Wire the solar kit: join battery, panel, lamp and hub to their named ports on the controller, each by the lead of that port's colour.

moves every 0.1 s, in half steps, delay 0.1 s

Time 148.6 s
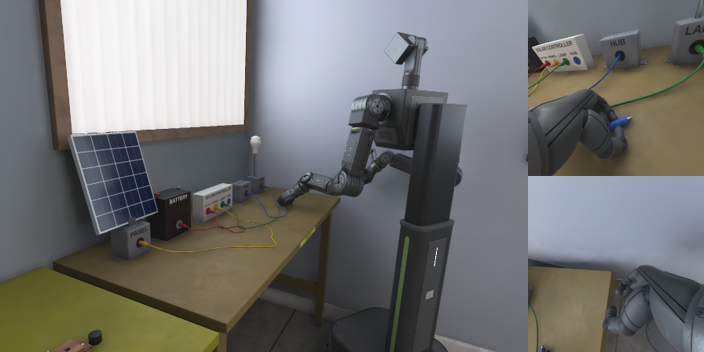C512 R622586664410543492526568568012t514522590i514557591m505537562r492534555l482532550e717566610 L529619640490589544597500522004t515473590i515450592m505463562r492466556l482467550e585569556

Lt502481488i504519486l501500498
Lt502482490i504517489m500500497l501500498
Lt502482490i504517489m500500497r500500498l501499498
Lr500500498
Lt502483491i504516490m500500497r500500498l500500498
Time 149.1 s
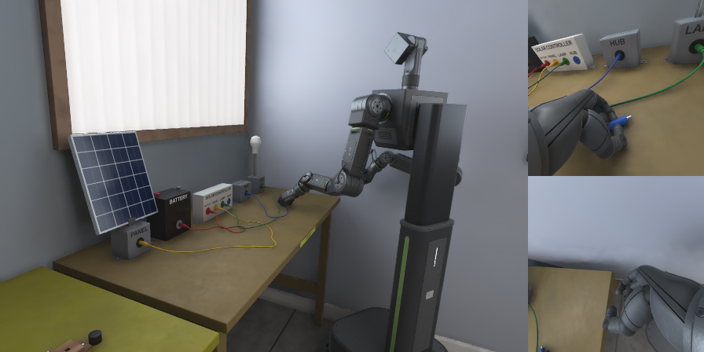C512 R622586664410543492526568568012t514522590i514557591m505537562r492534555l482532550e717566610 L529619640490589544597500522000t516471589i516452590m505463558r492466552l482466547e585569556

Lt501484491i503515491r500500498l500500498
Lt501486492i503514492m500500498r500500498
L501494498t501487493i503513493m500500498r500500498l500500498
L501476498500498500500t501488494i502512494m500500498r500499498l500499498
L499452497501496498500m500499498
L497434496501494498500t501493497i502508496r500499498
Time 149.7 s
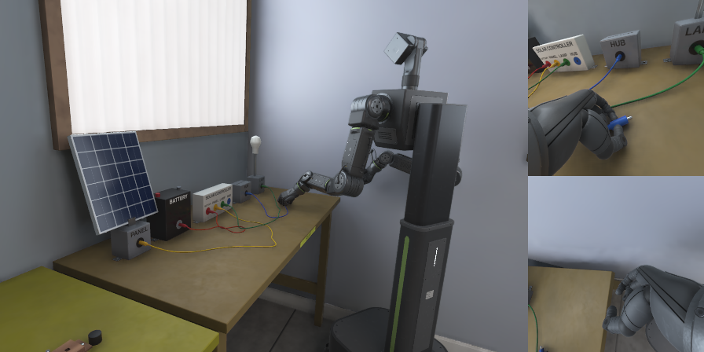C512 R622586664410543492526568568012t514522590i514557591m505537562r492534555l482532550e717566610 L529617640490589544597500523001t515471589i516452591m505463554r492466549l482466544e585569556

L481432485502486496500t500497499i500504498m500499499l500499499
L458442468504476493500t500498499r500499499e486496497
L432460449507464492500t500496498i499505498e480496498
L417478436506458489500t500497498i500504498r499499500e477494501
L408490431507454488500l500500501e477496508
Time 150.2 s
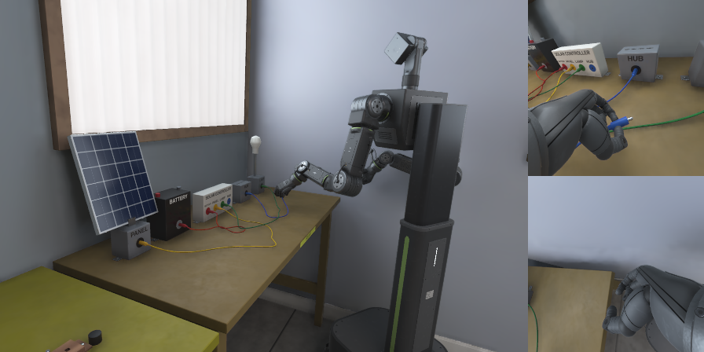C512 R622586664410543492526568568012t514522590i514557591m505537562r492534555l482532550e717566610 L521606634487588545593495537003t515472590i515452591m505462553r492465547l482465542e584568555

L404494429507454488500t501496498e474496513
L405496427507452488500t501494498i501505498e472494517
L407496428506452489500t501492497i501507496e467494518
L407496428506452489500t501490496i502508495
L405496427506454489500t501490495i502510494
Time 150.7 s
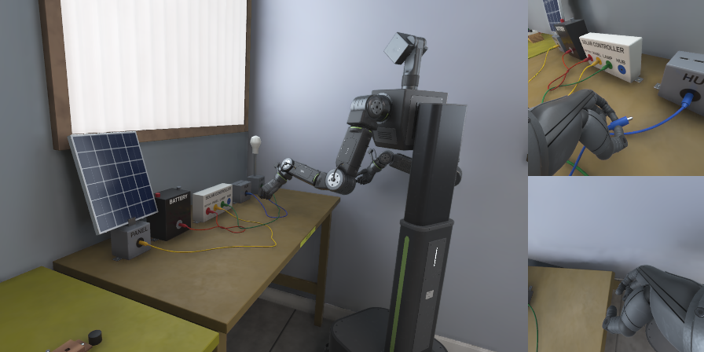C512 R622586664410543492526568568012t514522590i514557591m505537562r492534555l482532550e717566610 L501605620480588544575485565002t515472590i515452591m505462553r491464547l481465543e578567558

L404496429507454488500t501489495
L403498431506454489500t501490495r500499499l500500499
L407504444506458489500t501489495i502511494
L414514466504466493500
L424522488503476495500
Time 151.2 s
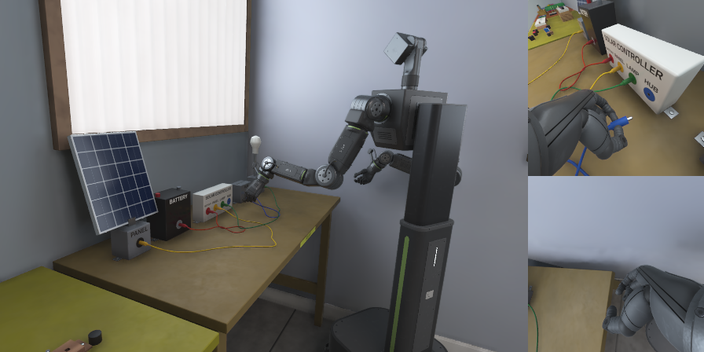C512 R622586664410543492526568568012t514522590i514557591m505537562r492534555l482532550e717566610 L481605606474588540549476584002t515472590i516453591m505462553r491464547l481464542e568564564

L441526504502484496500t501490495i501510495
L460520510
L480512507t501491496i501508496
Lt501492497
L500498500499500502500t501495498i500505497
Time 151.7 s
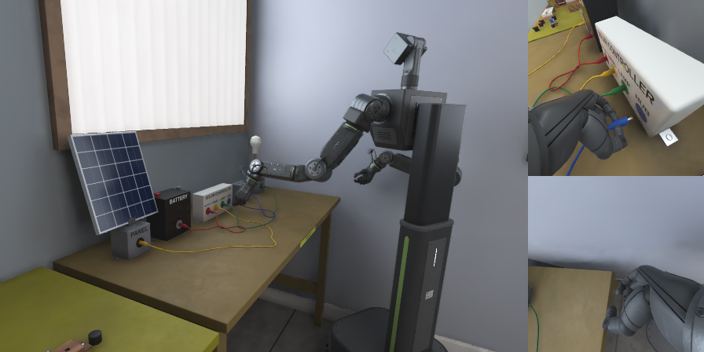C512 R622586664410543492526568568012t514522590i514557591m505537562r492534555l482532550e717566610 L470610606473588539540473588002t515472590i516453592m505462553r491464547l481464542e559559573

Lt501497499i500503499m500500501r500500501l501501501
Lt501498499m500501502r500501502l501501502
Li500503499m500501503
Lt500497499r500501502l501501502
hold
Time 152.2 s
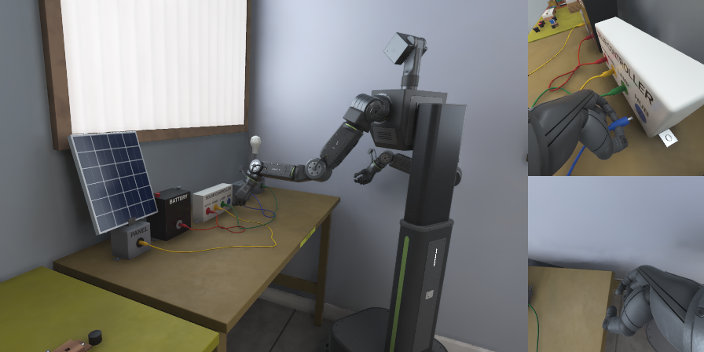C512 R622586664410543492526568568012t514522590i514557591m505537562r492534555l482532550e717566610 L470610606472588539540474588003t516473590i515452592m505463555r491465549l482466544e558559573

Lm500500501
hold
L503498499
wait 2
L495496502
L486496504
L484494505
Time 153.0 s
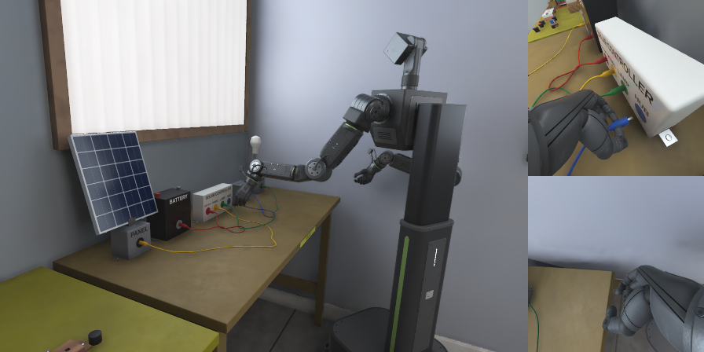C512 R622586664410543492526568568012t514522590i514557591m505537562r492534555l482532550e717566610 L470610606472588539540474588003t515473591i515452592m505463556r491465550l482466545e558559573

L485496506
L488496505
L491498504500498500500
L495498502
hold
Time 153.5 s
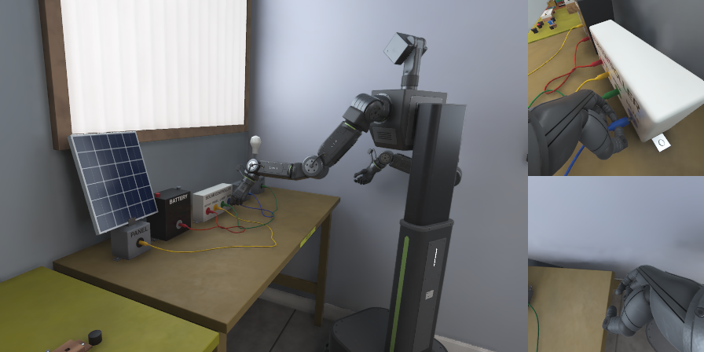C512 R622586664410543492526568568012t514522590i514557591m505537562r492534555l482532550e717566610 L467609608472588539540474588003t515473591i515452592m505463556r491465550l482466545e555556576

Lt502496498i501504498
Lt502495498m500500499
Lt502494498i501505497r500499499l500499499
Lt501493497i501507496m500500498r500499498
Lt502492497i502508496
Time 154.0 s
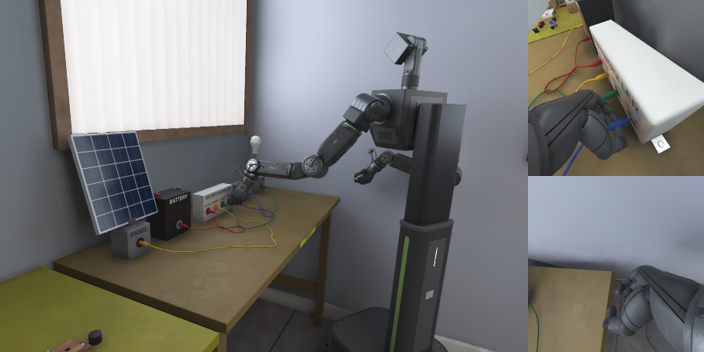C512 R622586664410543492526568568012t514522590i514557591m505537562r492534555l482532550e717566610 L466609608472588538539474588002t515472590i516452592m505463555r491465550l482466545e555556576

Lt502491496i502508495m500499498l500499499
Li502509495r500500499
Ll500500499
hold
hold
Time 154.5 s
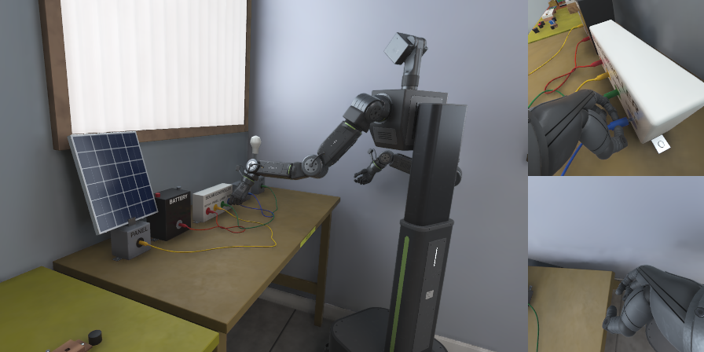C512 R622586664410543492526568568012t514522590i514557591m505537562r492534555l482532550e717566610 L466610608472588538539474588002t515472590i518452591m505462553r491464548l482465543e555556576

L504498502t503486493i501514492
Lt504479488i502519486
L502498505t504479487
L496498507t503482490i503515490
L492498510t502486493i502512493m500500499r500499499
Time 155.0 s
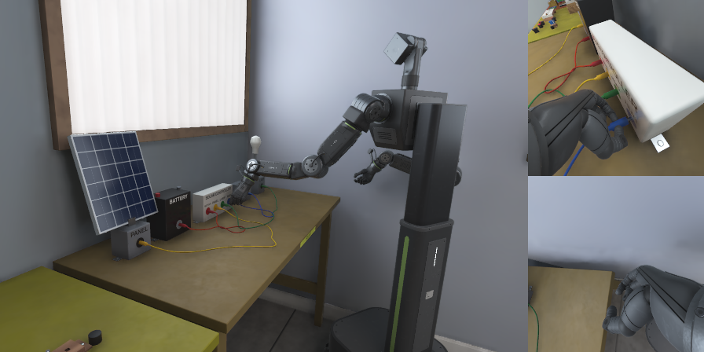C512 R622586664410543492526568568012t514522590i514557591m505537562r492534555l482532550e717566610 L466610608472588538539474588002t515472590i516453591m505462553r491464547l481465543e555556577

L490498510t502484492i503514491
L487498511t503483490i503516489
L486496513t503481489i503518487
L485496515t504480487i504520485
L485498515
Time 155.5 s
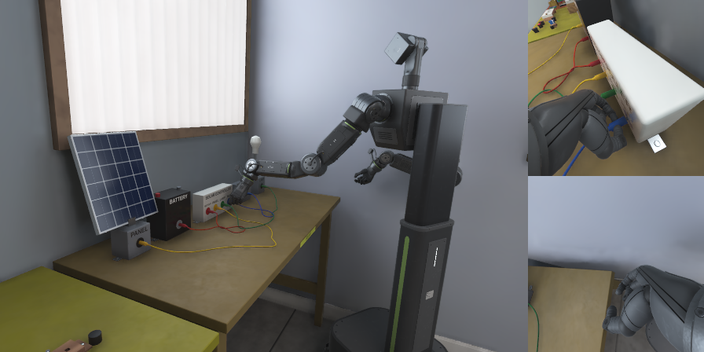C512 R622586663410543492526568568012t514522590i514557591m505537562r492534555l482532550e717566610 L465609609472588538539474588001t515471590i516452592m505462552r491463547l481465543e553554579

Lt504480488
Lt503481488
hold
hold
L501498503
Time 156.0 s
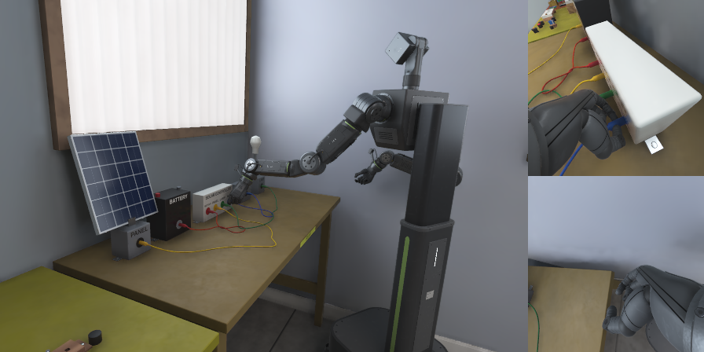C512 R622586663410543492526568568012t514522590i514557591m505537562r492534555l482532550e717566610 L464609609472588538539474588000t513470589i515452592m505462552r491463547l481465543e552553580

L509498496
L509498496
L508498498
hold
hold
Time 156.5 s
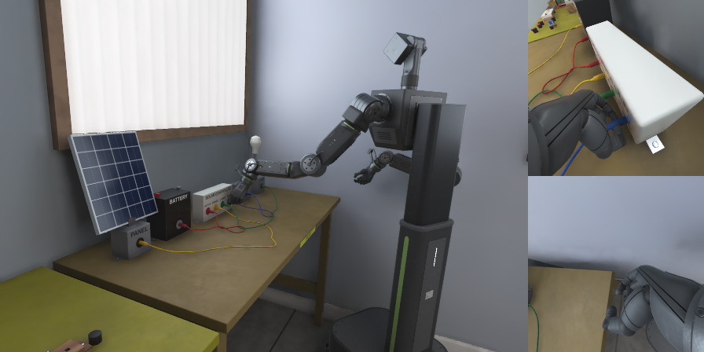C512 R621586664410543492526568568012t514522590i514557591m505537562r492534555l482532550e717566610 L465609609472588538539474588000t515470590i516452592m505462552r491463547l481465543e554555578

hold
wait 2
L501498503t501489494i502511493
L498498504t499500500i500501500
L496498503t500501500i500499500
Lt500502500i500499500
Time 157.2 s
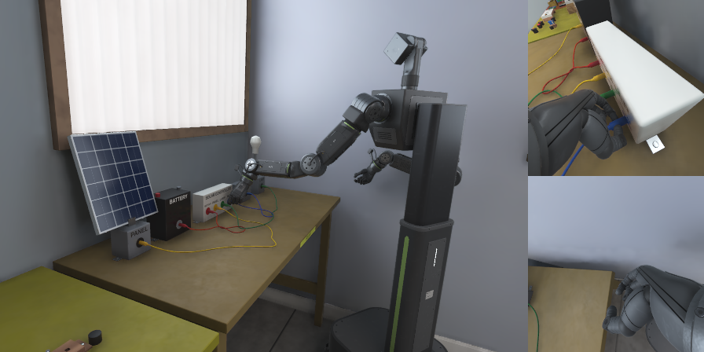C512 R622586664410543492526568568012t514522590i514557591m505537562r492534555l482532550e717566610 L465609609472588538539474588002t515471590i515451592m505462552r491463547l481465543e553555578

Lt501502500i500499500
Lt501503500i500498500
L502498501t500508500i499492499m500501504r500501503l500501503
Lt500506501i499492499m500501505
Lt499503500i499495499r500501503l501501505
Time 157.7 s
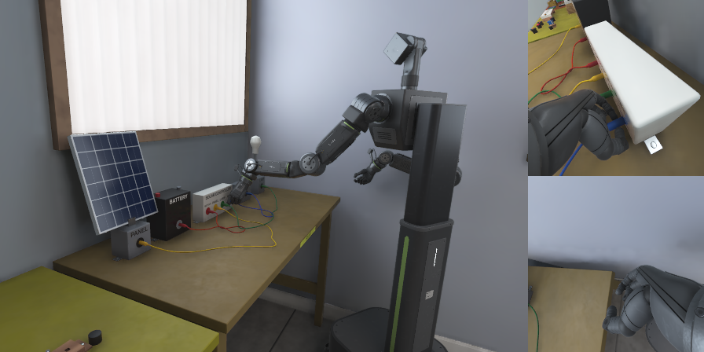C512 R622586664410543492526568568012t514522590i514557591m505537562r492534555l482532550e717566610 L464609610472588538539474588010t515477590i515445592m505463554r492464548l481466544e553554579

Lm500500505r500502505
L506490494502502501500i500501500m500500505r500501503l500500502e501502487
L511478488503502504500m500500505r500500503l500500501e511512472
L525462479503504506500r500500502l500500501e527524451
L541448470504506509500
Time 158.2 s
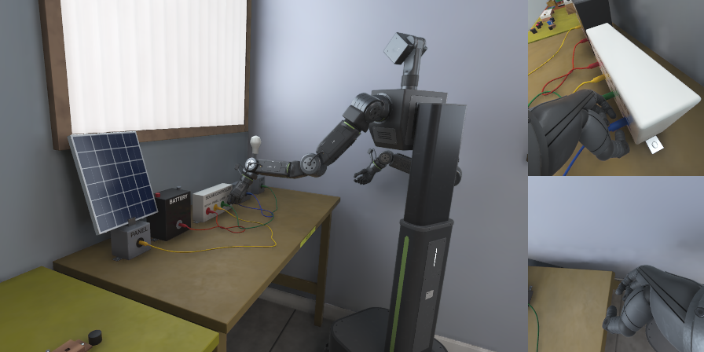C512 R622586664410543492526568568012t514522590i514557591m505537562r492534555l482532550e717566610 L465608609471587539540474588012t514478590i514443591m505463561r492465553l482466548e553555577

L566440468507508513500l500500501
L591436468509508516500r500500501
L613442482512506520500t499506501i499494500
L627450501513504523500t499512502i499489500
L634460519513502526500t498514502i498487501r500501501
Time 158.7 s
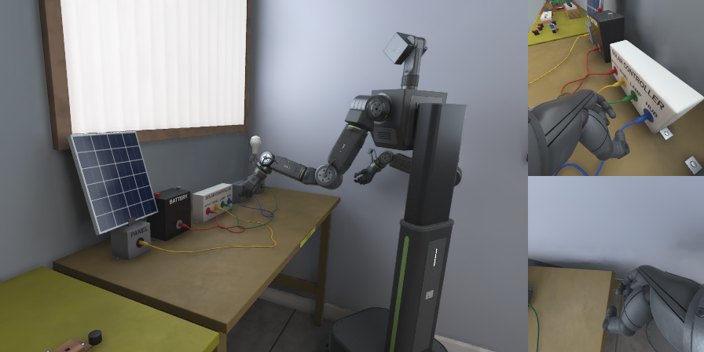C512 R622586664410543492526568568012t514522590i514557591m505537562r492534555l482532550e717566610 L481596604464582546547474584016t514480590i514440592m505463562r492466555l482466549e567563562

L638466528513500526500t499509501
L636468531512500525500
L633470532512500525500t500501500i500499500l501501501e636516497
L619474529511500522500e624508499
L598478524510500519500e601500499
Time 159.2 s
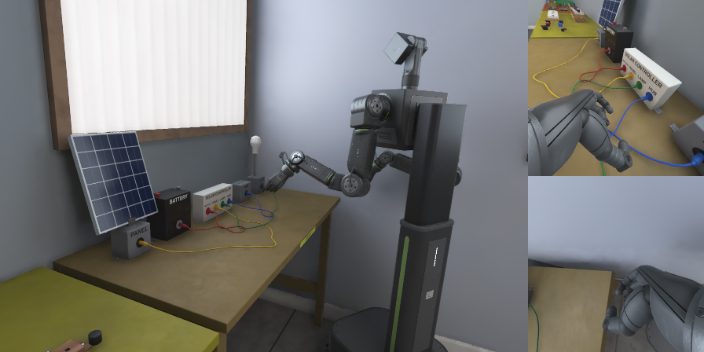C512 R622586664410543492526568568012t514522590i514557591m505537562r492534555l482532550e717566610 L508588609451570552552476582033t513492592i513429592m505463562r492467556l482467550e593570556

L567484516
L536492509503500506500
hold
hold
hold
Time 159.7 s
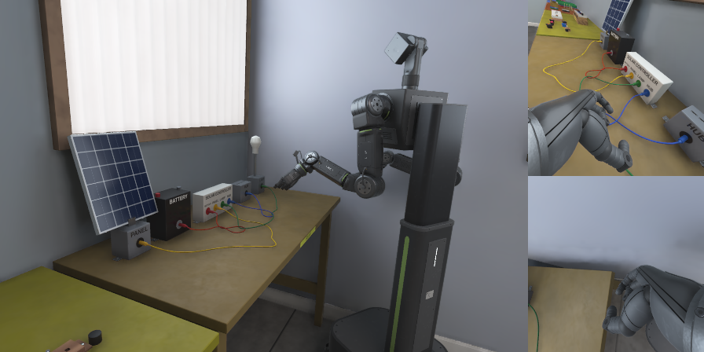C512 R622586664410543492526568568012t514522590i514557591m505537562r492534555l482532550e717566610 L518586612446565554554477581033t513492592i513429592m505463562r492467556l482467550e607570556

hold
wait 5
E509500
L501500498 E533500
E565500
E592500
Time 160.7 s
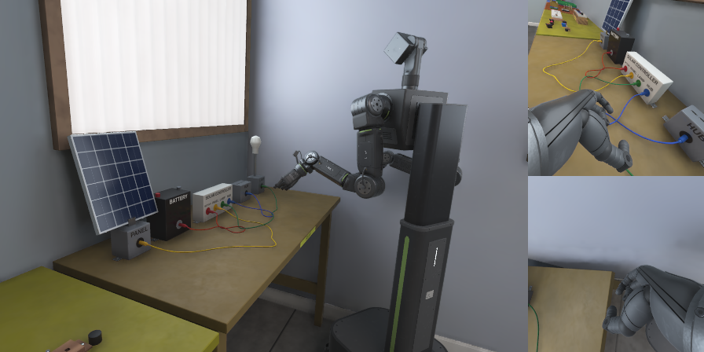C512 R622586664410543492526568568012t514522590i514557591m505537562r492534555l482532550e717566610 L518586612446565554554477581033t513492592i513429592m505463562r492467556l482467550e607570556

E600500
E585500
E554500
hold
hold
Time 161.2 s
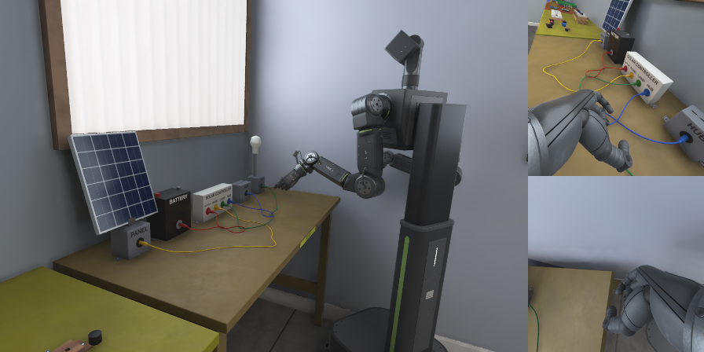C512 R622586664410543492526568568012t514522590i514557591m505537562r492534555l482532550e717566610 L518586612446565554554477581033t513492592i513429592m505463562r492467556l482467550e607570556

hold
hold
hold
hold
hold
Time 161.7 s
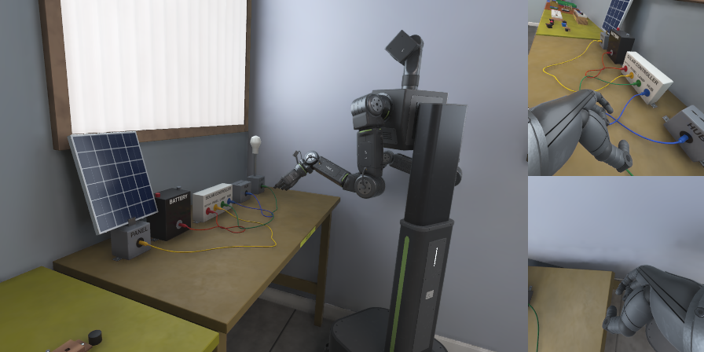C512 R622586664410543492526568568012t514522590i514557591m505537562r492534555l482532550e717566610 L518586612446565554554477581033t513492592i513429592m505463562r492467556l482467550e607570556

hold
hold
hold
hold
hold
